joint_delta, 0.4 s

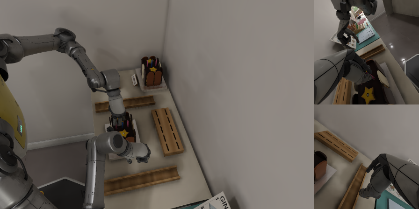R joints 18 37 -45 132 4 -100 69, 509 -199 189, 0 0 -100, 98 -21 0, 38, tips 12 13 134, 16 88 135, 7 47 80, -11 43 71. L joints 52 48 -70 122 72 -52 -12, 487 40 178, -3 0 -100, 1 100 0, 0, tips 17 -42 135, 26 -57 136, 7 -56 135, -11 -45 65. Torso joints 928. Base. Camera 314 -623 1105, 34 56 -75, 90 -44 8

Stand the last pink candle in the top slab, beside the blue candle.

R500500500500500500500500t500500500i500501500m499500500r500500500 L498499499498498501498500t500495498i499504499m500502499r500500500 B500500500
